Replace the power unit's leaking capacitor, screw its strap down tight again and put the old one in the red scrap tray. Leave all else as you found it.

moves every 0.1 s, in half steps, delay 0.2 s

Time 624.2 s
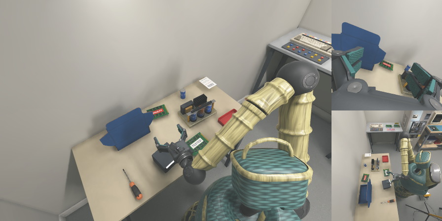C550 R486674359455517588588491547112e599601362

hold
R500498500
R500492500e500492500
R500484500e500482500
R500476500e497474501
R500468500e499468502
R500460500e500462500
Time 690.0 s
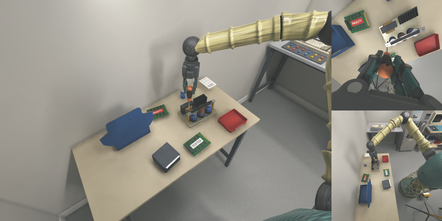C550 R518660420497599489595500469031e625567380

R503498495500560500500
hold
hold
R499500502498500499500
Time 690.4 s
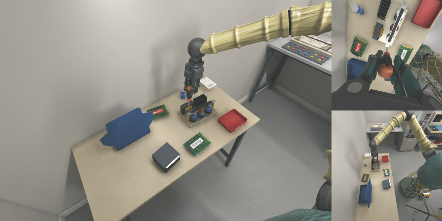C550 R519660419490599495556501417031e626558374

hold
R501502498
R501516498501504498500
R503530499501506498500
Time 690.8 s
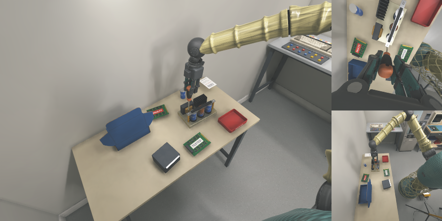C550 R519660419491599494555500416031e625558374

R502532501
R500524500
hold
R499506497
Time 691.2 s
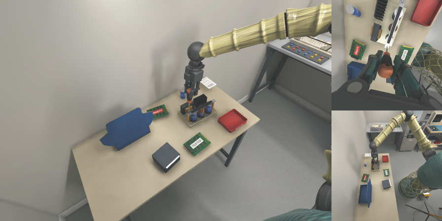C550 R520666419491599494553500415031e624559375

hold
hold
R497506501500456500500
R497506503500410500500
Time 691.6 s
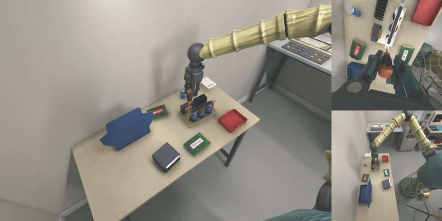C550 R520666419491599495553500415031e624559376

R493504506500392500500
R493504506499390502500
R491504500499388502500
R493504497499388502500
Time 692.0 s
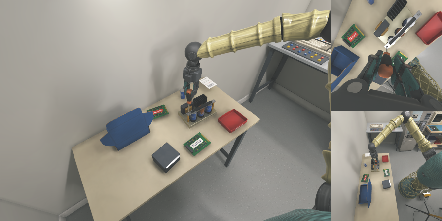C550 R519666420496600491588500453031e625567380

R492504494499388502500
R494504495499386502500
R494504495500386500500
R494504493500388500500
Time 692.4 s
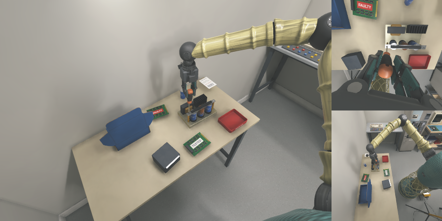C550 R517666420504599490594500535031e623574385

R497504492500386500500
R499504493499388502500
R500504491498388499500
R501504489498386499500
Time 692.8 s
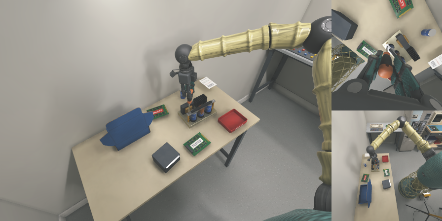C550 R516666419510599497536500593031e622579387

R502504490498386499500
R506504492498388499500
R508504493498390499500
R509504495498392499500
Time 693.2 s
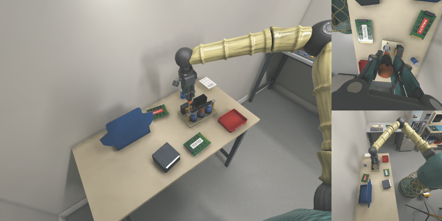C550 R515666417509599505454499589031e625583389

R509502495499394497500
R510502498499396497500
R509502500500398496500
R508502502500400496500
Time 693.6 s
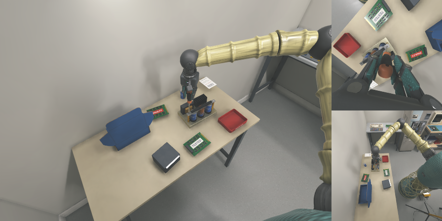C550 R517666416502599510404499528031e633588390

R508502502500400496500
R510502502502402496500
R509502504502410496500
R505502503502444496500
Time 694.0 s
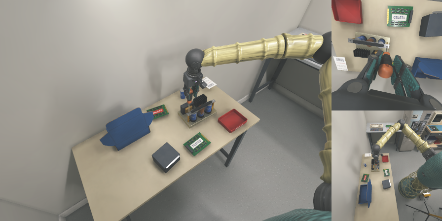C550 R518666416494599509411499454031e639593390

R502502501503480495500
hold
hold
R502488501502508496500
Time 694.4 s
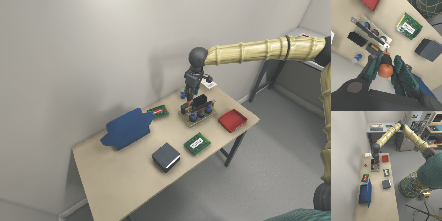C550 R519666417491599505438499421031e642596391

R501472498501516498500
R491448487503524499500
R476434467504532502500
R452452438506544505500e463462494
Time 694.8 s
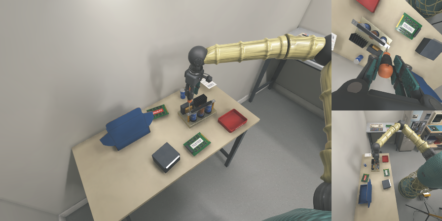C550 R520664417492599506434499425031e642594390

R429484414509554509500e443456494
R422504407510558511500e426420479
R425504406509562515500e421402466
R433500407507566519500e419408460
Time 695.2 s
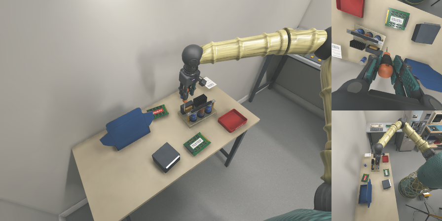C550 R510655405492599514414500450031e634586389

R437504411506566520500e420426463
R439506417505566522500
R440508419502568523500
R440506419502568525500
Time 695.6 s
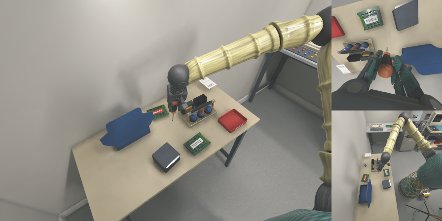C550 R495656385489596525401490495031e616566381

R443506418500566529500
R444508421501564531500
R447510425498564532500
R445510424497566534500
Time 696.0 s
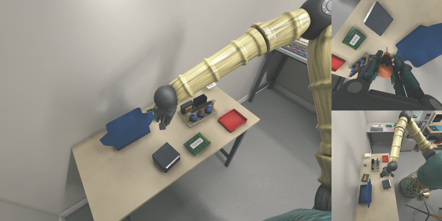C550 R481658368486593534414471543031e597555373

R444510421497566536500
R445510419495564540500e420482454
R446510422493564543500
R447514425491562544500
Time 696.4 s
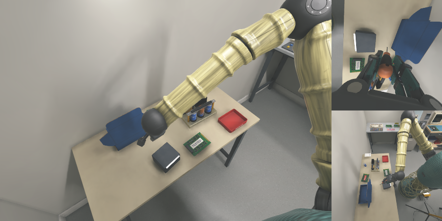C550 R469660351482589542454455577031e578548362

R444516421491560544500
R439516417490558546500
R438518414491556549500e417518461
R439522417490554550500e416558501
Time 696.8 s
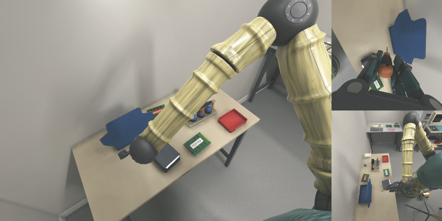C550 R457663335475584547509453588031e560546351

R444546426487550551500e410574504
R452574436486544549500e403570486
R475600453490538546500
R498616471492532540500
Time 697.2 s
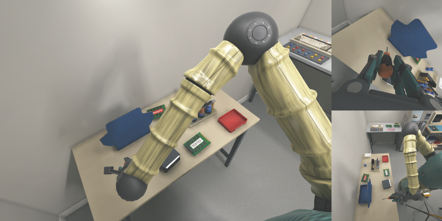C550 R444669317465577554558473577031e540556347

R510624487496520531500
R514626493500510520500
R510614493504504511500
R505602494505502504500
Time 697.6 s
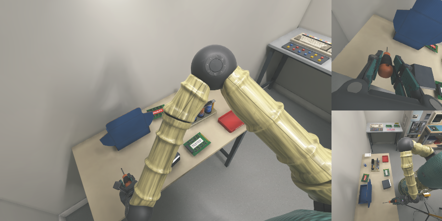C550 R441693309456568559579497562031e522572344

R502586496
R503578499e475580515
R501570503e492598540
R501568503e497596540
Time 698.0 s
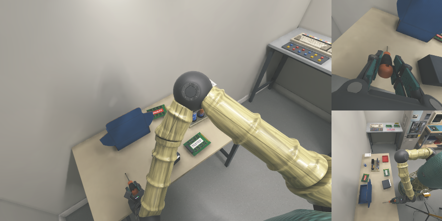C550 R442716308454564561580500560031e510590342

R502558501
R501544498
R501526498
R500508500498500499500
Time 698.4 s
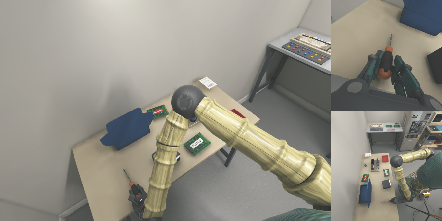C550 R442731308454564561580500560032e508608348

hold
hold
R500504500500500500521
hold
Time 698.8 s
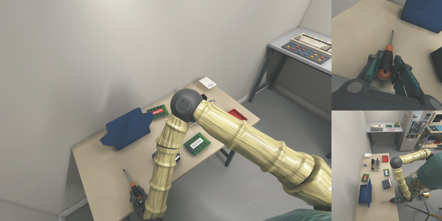C550 R442733308454564561580500560031e507610348

R499502502498500499500
R501502503
R501480503
R502438501500502500500
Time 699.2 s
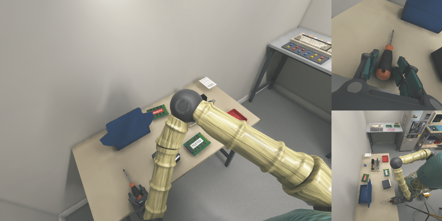C550 R442734308454564561580500560052e507611348

R503404503500508500500
R507394510500514500500e531424505
R515400520498520499500e534428507
R524406533501526498500
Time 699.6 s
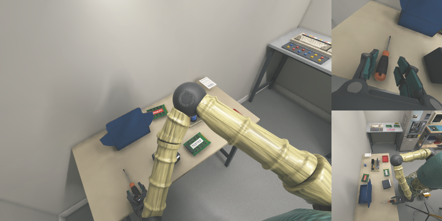C550 R443722308455564562581500558052e511603349

R534418551501528498500
R545432565500530500500
R553450575500532500500
R556470583500536500500
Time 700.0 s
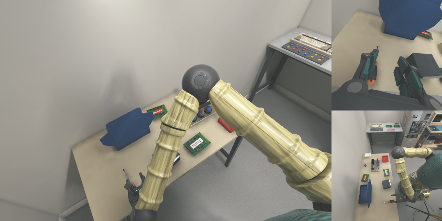C550 R447702315467565569590500543052e520588353

R557484586501536498500
R560494585501538498500
R561500583500538500500
R559502582498538499500
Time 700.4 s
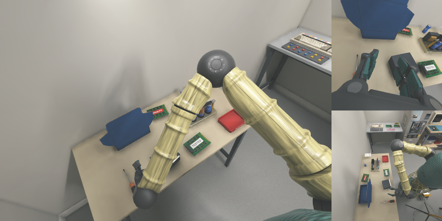C550 R460694333485565574598500519052e532584362

R557502582498538499500
R556500579501538498500
R557502577501538498500
R555500576500536500500
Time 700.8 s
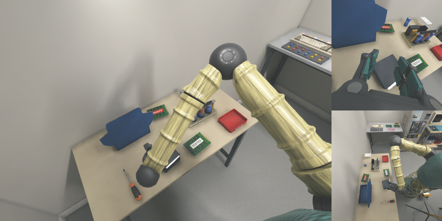C550 R473694351506566575600500491052e543585371

R554500578500536500500
R554500578500536500500
R556500579500536500500
R558500580500536500500
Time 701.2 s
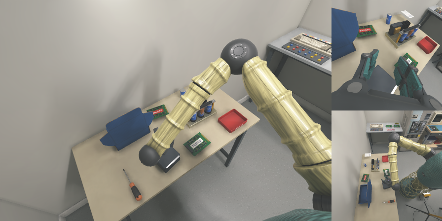C550 R485694368527566570593500464052e554586378

R560500581500536500500
R561500583500536500500
R560502585498534499500e541488510
R558500584500532500500e538480504
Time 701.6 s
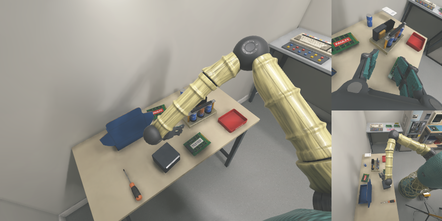C550 R498694385545567560580500440052e566588384

R557496582500528500500e545496512
R559498582500526500500e551510519
R560502585500524500500e551514519
R560502585500520500500e550514516
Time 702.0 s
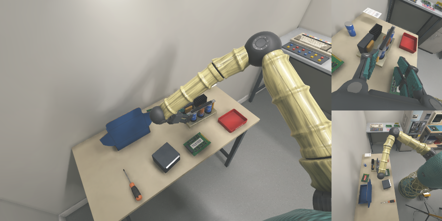C550 R511694404558567547563500422052e576587387

R547500566502514501500e539510511
R522496532502506501500e519504507
hold
R497498497501500498500
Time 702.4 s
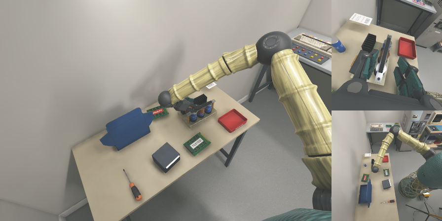C550 R524695421564567537550500413052e587589390

hold
R500500500
hold
hold
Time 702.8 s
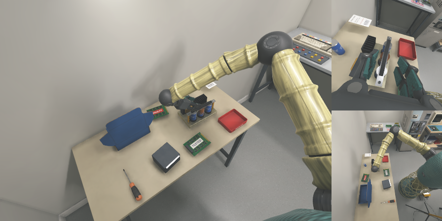C550 R525695422565567536549499413052e587590391

hold
R500500500
hold
hold
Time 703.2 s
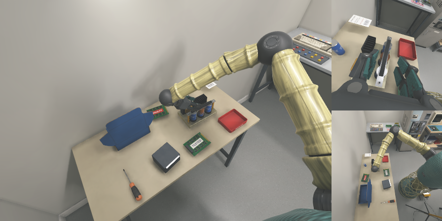C550 R525695422565567536549500413052e587590391

hold
R504524502500500500478
R508546506
R508548506502498501500
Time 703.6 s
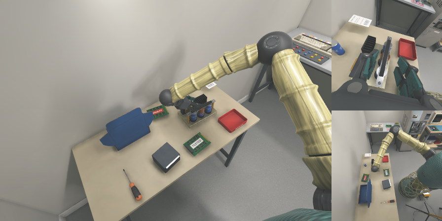C550 R525695422565567536549500413052e587590391

R504536502
R501518498
hold
hold
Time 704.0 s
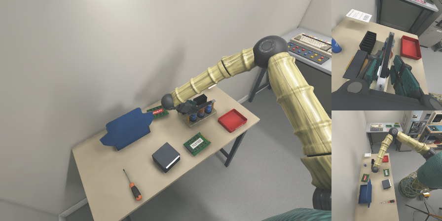C550 R526704423564567537550500413030e586594392

hold
R500500500500500500470
hold
R499498497
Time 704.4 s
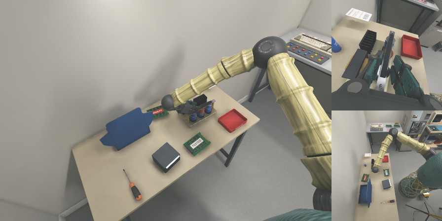C550 R526705423564567538550500413030e586595392

hold
R500496500499500502500
R502490501496500505500
R502484501494500508500
